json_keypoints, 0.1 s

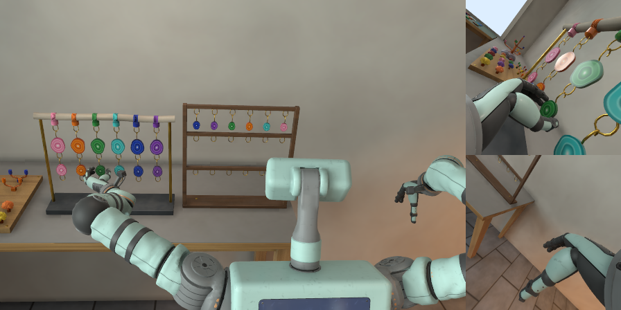R 386 -357 1024, 0 0 -100, 100 0 0, 81, tips 13 -10 103, 18 89 104, 3 90 105. L 717 558 949, 100 -1 0, -1 -100 0, 37, tips 12 -14 105, 19 -64 106, 3 -64 105. Base. Camera -585 250 1707, 88 -9 -47, -8 -100 6
{"right": {"points": [386.5, -357.6, 1144.1, 336.0, -357.3, 1024.2, 436.6, -357.4, 1024.0], "thumb": [12.6, -10.3, 103.3], "index": [17.8, 89.0, 104.3], "middle": [3.4, 89.6, 105.3]}, "left": {"points": [597.1, 558.7, 949.0, 716.9, 528.9, 949.0, 717.4, 586.1, 948.9], "thumb": [12.1, -13.9, 104.9], "index": [18.6, -63.5, 106.0], "middle": [2.9, -63.8, 105.4]}, "base": [0.0, 0.0, 0.000]}

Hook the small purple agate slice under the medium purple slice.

{"right": {"points": [386.5, -357.6, 1144.2, 335.9, -357.2, 1024.3, 436.5, -357.3, 1024.1]}, "left": {"points": [595.6, 558.4, 949.0, 715.3, 528.8, 949.0, 715.9, 585.6, 948.9], "thumb": [13.0, -14.8, 104.9], "index": [17.6, -63.5, 106.0], "middle": [2.9, -63.9, 105.4]}}
